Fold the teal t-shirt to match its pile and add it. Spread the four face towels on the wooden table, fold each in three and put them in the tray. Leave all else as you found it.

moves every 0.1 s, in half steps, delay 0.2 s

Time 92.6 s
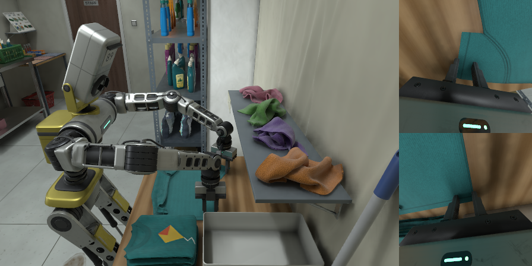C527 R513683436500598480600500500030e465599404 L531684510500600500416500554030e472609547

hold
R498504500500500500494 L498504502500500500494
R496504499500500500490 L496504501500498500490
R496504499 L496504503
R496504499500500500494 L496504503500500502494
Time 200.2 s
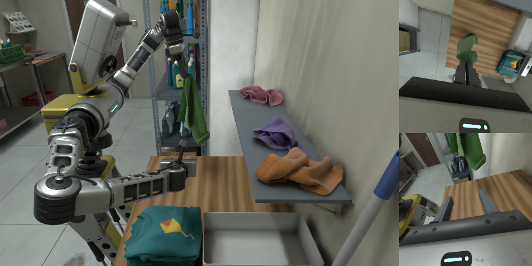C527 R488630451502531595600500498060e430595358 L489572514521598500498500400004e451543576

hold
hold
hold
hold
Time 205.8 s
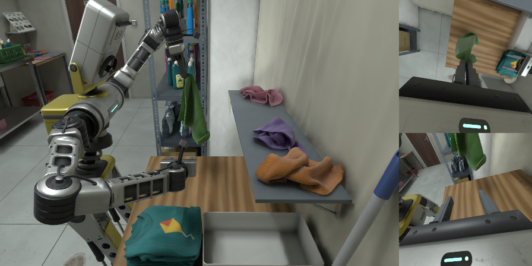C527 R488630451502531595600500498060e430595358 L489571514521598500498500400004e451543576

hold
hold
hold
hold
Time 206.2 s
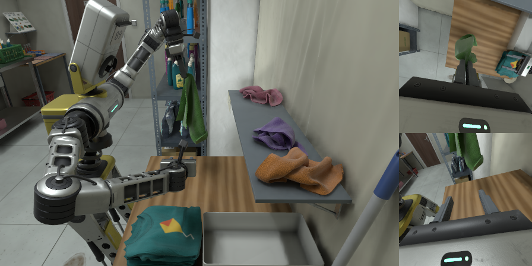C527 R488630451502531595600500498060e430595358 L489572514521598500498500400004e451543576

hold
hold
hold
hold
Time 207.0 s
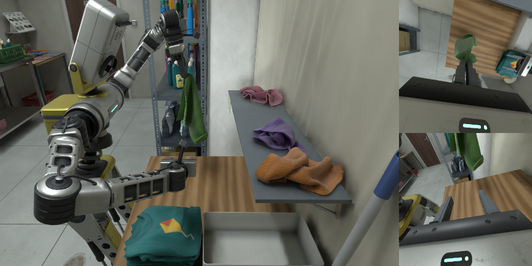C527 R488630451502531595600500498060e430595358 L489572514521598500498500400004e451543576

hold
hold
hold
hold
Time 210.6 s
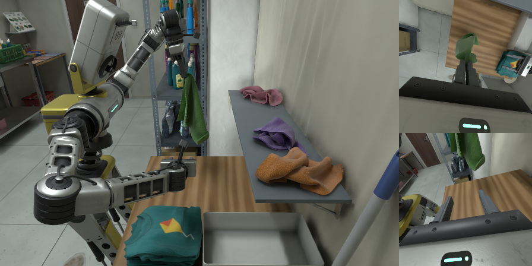C527 R488630451502531595600500498060e430595358 L489572514521598500498500400004e451543576

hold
R500498502500500500497
R500494512502500500500
R499492522504500501496
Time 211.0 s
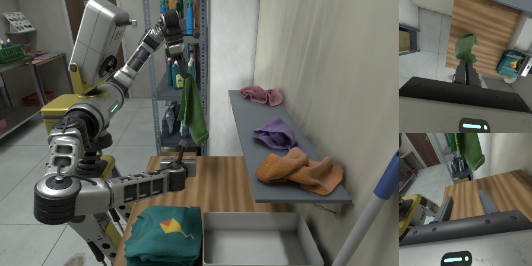C527 R488630451502531595600500498060e430595358 L489572514521598500498500400004e451543576

R498488534506500499500
R499484542506500499496
R499482550508500499500
R501484557510500501494
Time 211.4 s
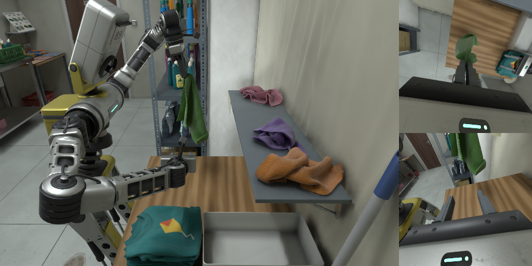C527 R487627457502528596600500498049e432595358 L489571514521598500498500400004e451543576

R498484558510500501500e540502519
R498486558508500499496
R501488557508500499500 L500498500
R500490559510500499500
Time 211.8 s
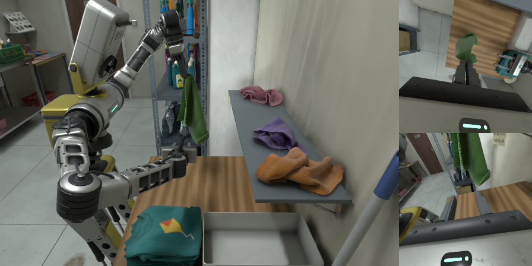C527 R487624469502521598600500498039e439596362 L489572514521598500498500400004e451543576

R500492559508500499500
R501494557508500499496
R501494553
R500496546506502501500
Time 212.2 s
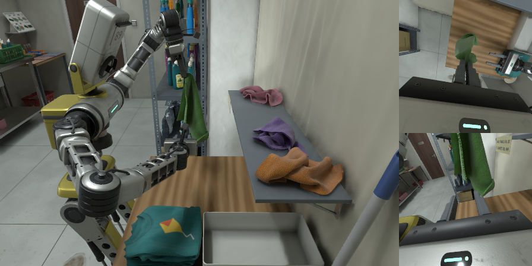C527 R488622482502515599600500498035e448599367 L489571514521598500498500400004e451543576

R501496538506502501500
R500498528504500501500
R500498514
R499500504
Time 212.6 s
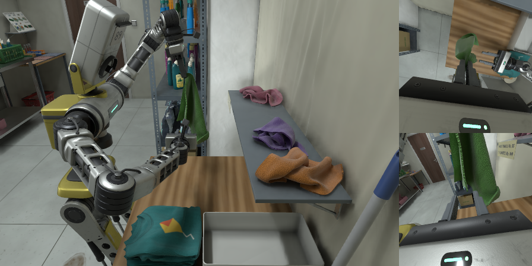C527 R488621491502511599600500498035e455603372 L489571514521598500498500400004e451543576

hold
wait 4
R501500506
R502502512500500500497
R503502523
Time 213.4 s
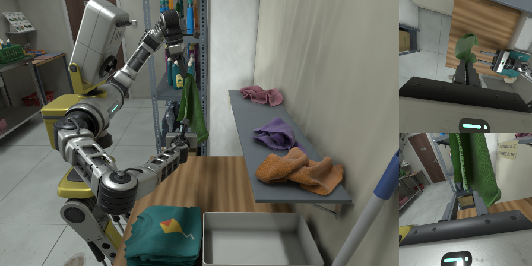C527 R488621493502511599600500498035e456603374 L489571514521598500498500400004e451543576

R502500529
R502500531
R502500531
R504500531
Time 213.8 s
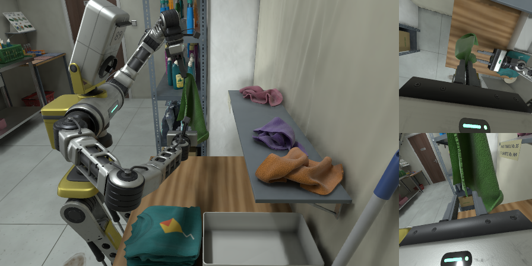C527 R488621497502511599600500498032e459604377 L489571514521598500498500400004e451543576

R504500529
R501500524
R500500516
R501500508
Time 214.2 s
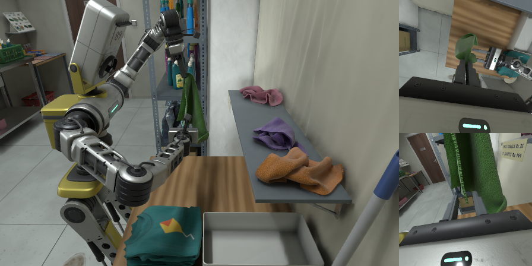C527 R489621504502511599600500498032e463605382 L489571514521598500498500400004e451543576

hold
hold
R500500500500500500483
hold
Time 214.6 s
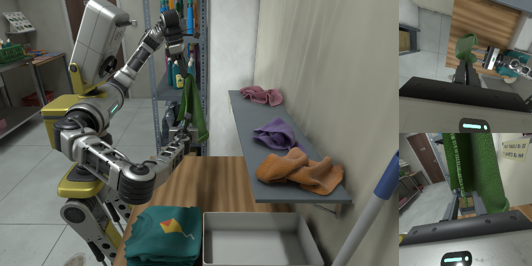C527 R489621506502511599600500498032e465605384 L489571514521598500498500400004e451543576

hold
hold
R500500500500500500485
hold
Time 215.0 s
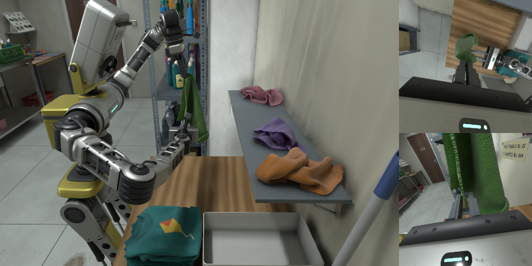C527 R489621506502511599600500498015e465605384 L489571514521598500498500400004e451543576

hold
hold
R501500492496500499500 L502504500500502500500
R504502484490502497500 L504506503498506498500
R505502480484502496500 L506508503499506496500
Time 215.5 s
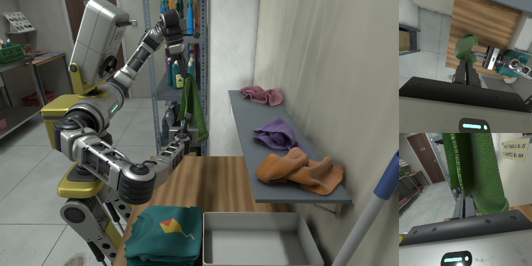C527 R489621506502511599600500498003e465605384 L489571514521598500498500400004e451543576

R507500477482504498500 L508510503499506496500
R508498473482504498500 L508512503499508496500
R508498473480504495500 L508512503499510496500
R508498471476504495500 L509514505499512496500
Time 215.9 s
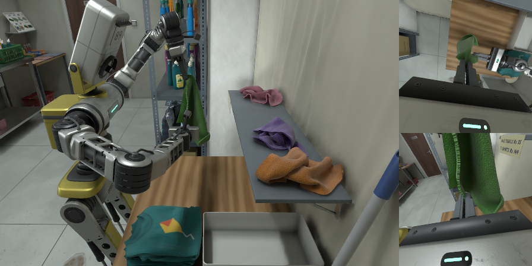C527 R490621501505522597600498496003e464595381 L490574514523597498493499400004e451545578

R510498469474504495500 L510518503499512496500
R510498467474504497500e483406510 L510520503497512496500
R510496467472504496500 L512520502497514494500
R510496467472504494500 L512520502499514494500
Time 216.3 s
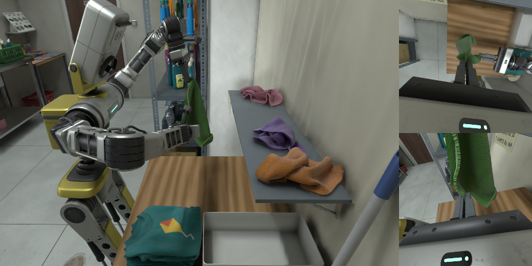C527 R492621494508538592600494494003e462579380 L492577515526596494485498401004e452548581

R511496465471506494500 L512524502499514494500
R511494463469506494500 L512524500497514494500
R513492465469506494500 L512526500497516494500
R515492466469506494500 L512526500497516494500
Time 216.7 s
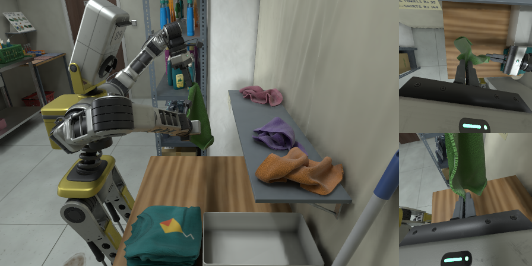C527 R495620487513556582599489492003e457560385 L495582515530595490474498403004e452551584

R513492465469506494500 L514528500497516494500
R513490465469504494500 L512528498497516494500
R512490467469504494500 L512528498497514494500
R512490467469506494500e470456542 L513528496499514494500
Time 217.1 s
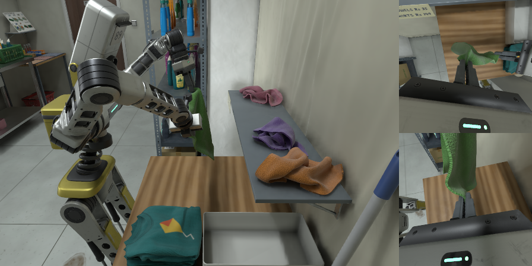C527 R497618479519573566598483491003e449543393 L498588515533593484463497407004e453556587

R512488467469506494500e475468533 L513530496499516494500
R512490469471506494500e480474530 L511530493497516494500
R512490471471506494500e482478532 L511530493497514494500
R512488473472506494500e484478532 L513528494497514494500
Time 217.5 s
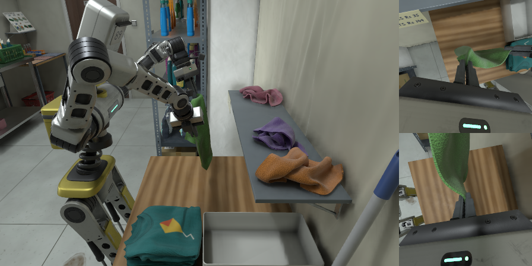C527 R500616472524585546597477492003e442533402 L501594514535591479453498412004e453560590

R511486475472504494500e483480534 L511528493499514494500
R511488477474504495500e487484535 L509528493499512496500
R511488479474504495500e490488531 L511526493499512496500
R509490481476504495500e493490525 L511524491497512496500
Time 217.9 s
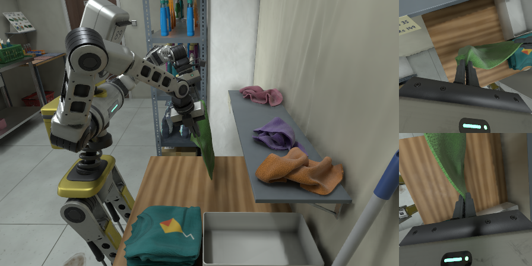C527 R502613466529592527596472494003e439528409 L503601513537589474444499417004e454564592

R508490483478504495500e497494520 L509524491497510496500
R508490485480504495500e498496518 L507522493499510496500
R508492487482502498500e498496518 L505518493499510496500
R506492489484502498500e500496516 L505516493499508496500
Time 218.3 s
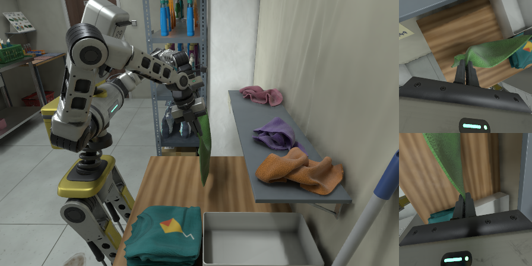C527 R504611462532594512595468496003e437526414 L505605511537588470439499421004e455568593

R503494492488502496500e501498510 L505514495500506498500
R503496494 L504508497500504498500
R502498498498500500500
hold
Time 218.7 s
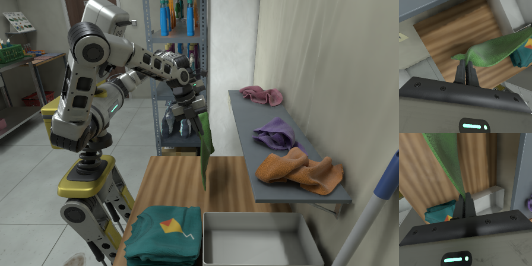C527 R505610460534594500594466498003e437526418 L506609510537587467434500425004e456570593

hold
R500500500
hold
hold
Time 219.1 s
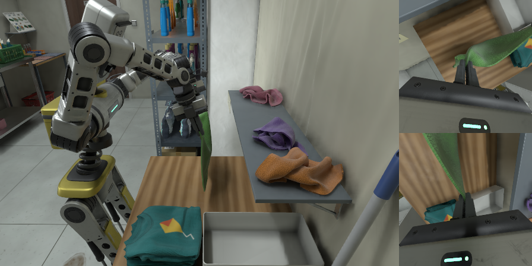C527 R505609460534594499594466498003e438526418 L507609510538586467434500425004e456570593

hold
R500500500
hold
hold
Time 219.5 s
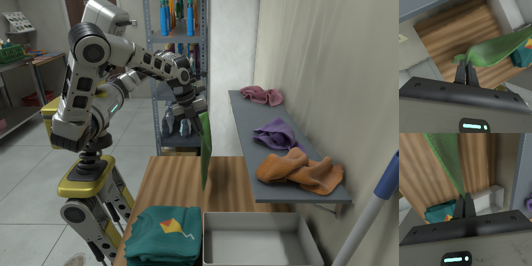C527 R505609460534594499594466498003e438526418 L506609510538586467434500425004e456570593

hold
hold
hold
hold
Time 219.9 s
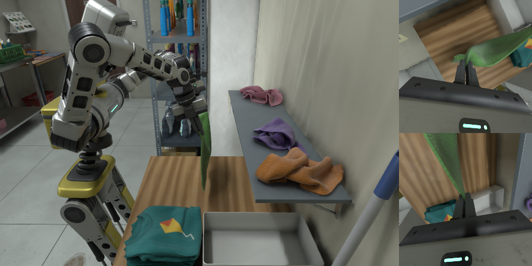C527 R505609460534594499594466498003e438526418 L506609510538586467434500425004e456570593

hold
hold
hold
hold
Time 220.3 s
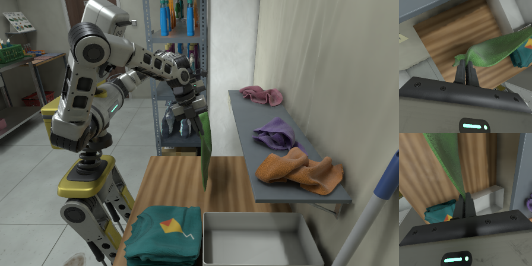C527 R505609460534594499594466498003e438526418 L506609510538586467434500425004e456570593

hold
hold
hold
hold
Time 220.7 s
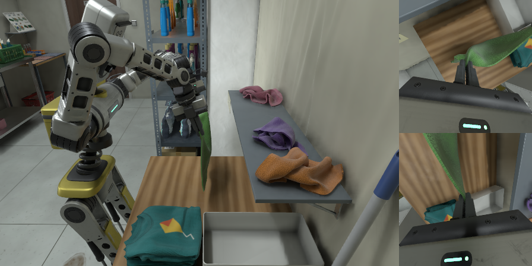C527 R505609460534594499594466498003e438526418 L506609510538586467434500425004e456570593

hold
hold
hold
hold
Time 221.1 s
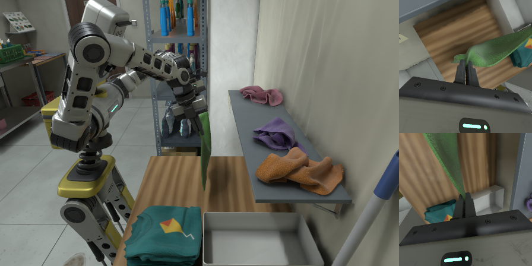C527 R505609460534594499594466498003e438526418 L506609510538586467434500425004e456570593

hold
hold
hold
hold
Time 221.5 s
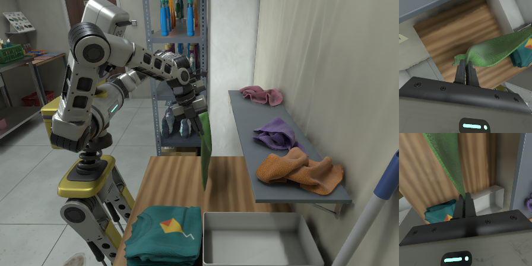C527 R505609460534594499594466498003e438526418 L506609510538586467434500425004e456570593

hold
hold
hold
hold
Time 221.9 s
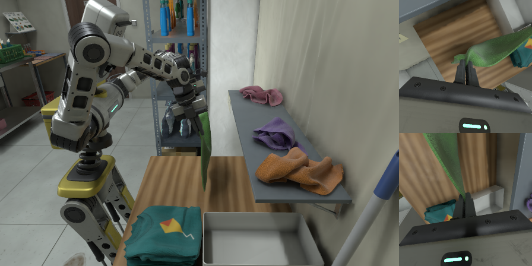C527 R505609460534594499594466498003e438526418 L506609510538586467434500425004e456570593

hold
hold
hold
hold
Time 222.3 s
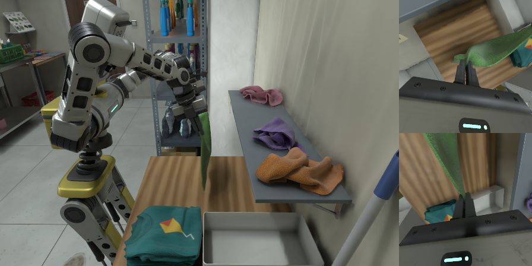C527 R505609460534594499594466498003e438526418 L506609510538586467434500425004e456570593

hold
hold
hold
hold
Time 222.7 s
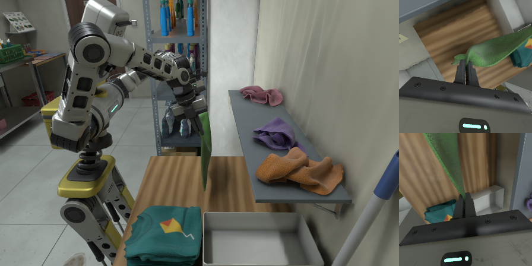C527 R505609460534594499594466498003e438526418 L506609510538586467434500425004e456570593

R510500497499500496500 L508500501
R521502497499500494500e508504497 L520502503
R529504496499500492500e518510488 L530504504
R535506495500500488500e522514487 L534506504498500498500
R539508495500500486500e522514489 L538508505
R541510495500500486500e523514493 L540510505498500498500
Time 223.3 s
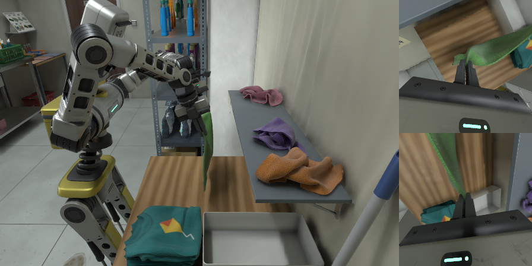C527 R509610459537593499593463498003e440527417 L510610510538587467434500425004e457571592

R541514495500500486500e523514495 L540512503498500498500
R539518493500500486500e523516495 L538516503499500496500
R537522497501500490500e529522492 L536520501499502496500
R534526498e536528491 L534524500498502498500
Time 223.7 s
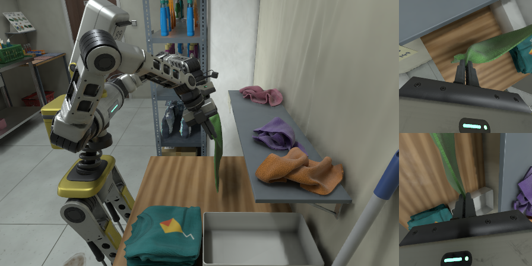C527 R518612458546589498589454498003e445531415 L519612511539586466434500425004e459572591

R528532500500500498500e536530491 L530532500498502498500
R520536499e534530490 L522536501498502498500
R506536501e526526487 L508536499
R494536499500500498500e520522486 L496536499498502498500
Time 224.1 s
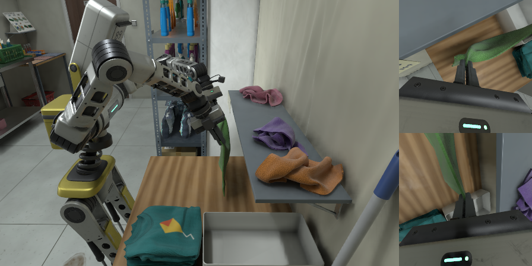C527 R525618457550587499587450498003e452536413 L526617511540584465434500425004e462575589

R484538500e516520486 L486538500
R478538501e514520484 L478538501
R476536501498500498500e514520484 L476538501498500500500
R474534501e515522482 L474534501
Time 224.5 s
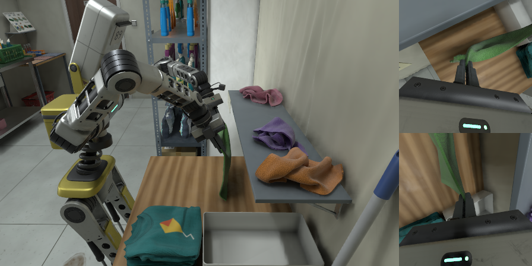C527 R525625457551586499586449498003e457542410 L526625511541583463433500426004e462579590

R474532501500500498500e515524480 L474532501498502498500
R472532500e513526479 L472532500
R470530500e513528479 L470530500e491506511
R468528500e513530478 L468528500
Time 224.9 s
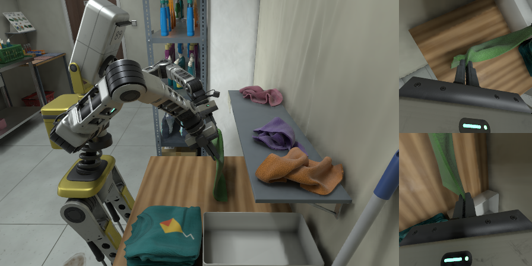C527 R520633457551586498586449498003e461547406 L521632511542583463433500426004e460582593

R468526500e515532478 L468526500500502500500
R467528502e515534480 L466528502
R467528502e514534484 L466528502
R468528500500500498500e511526491 L466528500498502500500
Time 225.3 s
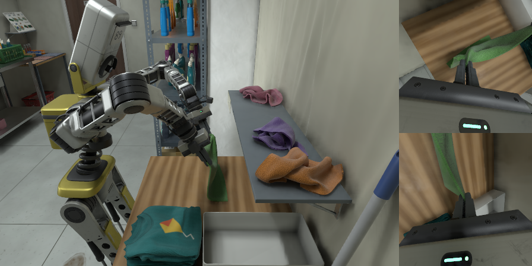C527 R512640457552586499586448498003e464553401 L514639511542582462432500426004e458583595

R468526500 L468528500
R467528502 L467530502
R467528502e512526498 L467528502
R468528500e513538492 L468528500500500498500
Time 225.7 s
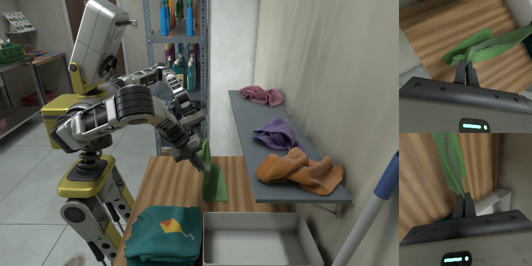C527 R505646458552585499585448498003e466559399 L506646511542582461432500427004e455587598

R470528500e513532494 L468528500
R470528500 L468528500
R468528500 L467528502498502500500
R468526500 L468528500
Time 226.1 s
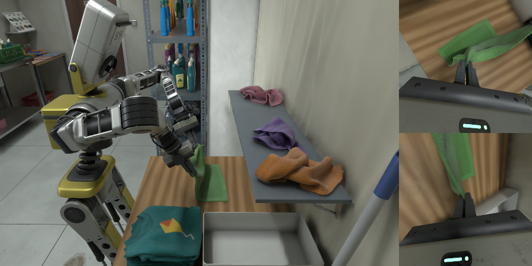C527 R498652458552585499585448498003e469565398 L499652512543582461432500426004e453590600

R470524500 L470524500
R474522501 L474522501
R480518501500500498500 L480518501
R484514500 L484514500
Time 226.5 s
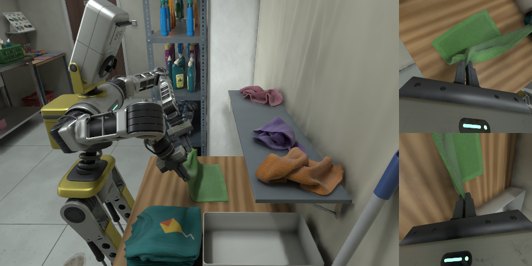C527 R491658458552585499585448498003e471569400 L492658512543581460432500427004e451594601

L490508499500502500500
R498502500 L496502499
hold
hold
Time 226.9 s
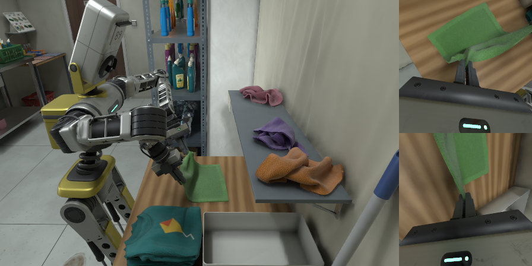C527 R488661458553585499585447498003e473572401 L489661512543581460432500427004e450596602

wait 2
R496504499 L496506501
R490510501 L492512503
R484516502500500502500 L485516506502500500500
R479520503 L481520508502500502500e496504501
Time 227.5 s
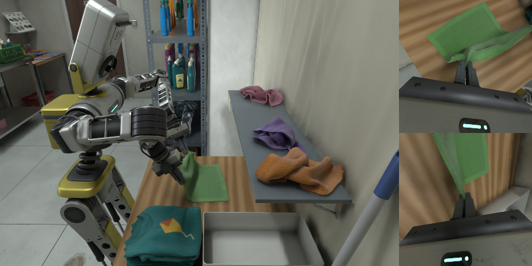C527 R488661458553585499585447498003e473573401 L489661512542581460431500427004e450597602

R477524503 L477524509502500502500e494504503
R475524503500500502500 L475526509502502502500
R473526505 L475526509502502502500
R473526505 L475528509504500503500
